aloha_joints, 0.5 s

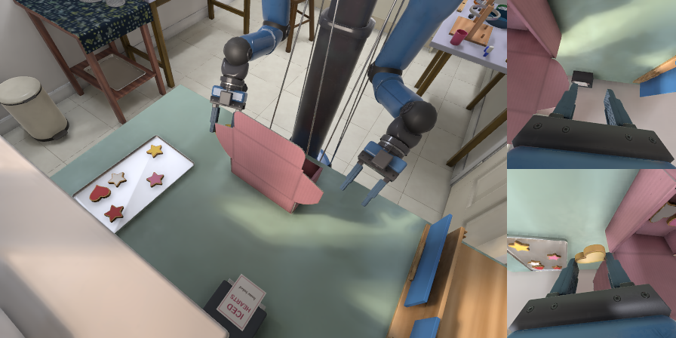R joints -4 -27 138 5 -72 -10, 399 -172 120, 62 14 -77, -24 97 -2, 51. L joints 19 -23 137 29 -69 -33, 440 233 166, 77 -21 -60, 26 96 0, 50. Torso joints 690. Base. Camera 847 145 722, -51 -23 -83, -48 88 5
[0.331, -0.396, 2.386, 0.505, -1.203, -0.583, 0.53, -0.074, -0.465, 2.400, 0.095, -1.249, -0.170, 0.54, 0.690, 0.000, 0.000, 0.000]

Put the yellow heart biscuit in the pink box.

[0.333, -0.396, 2.385, 0.506, -1.204, -0.584, 0.53, -0.715, -0.338, 2.275, -0.462, -1.369, 0.649, 0.52, 0.690, 0.000, 0.000, 0.000]
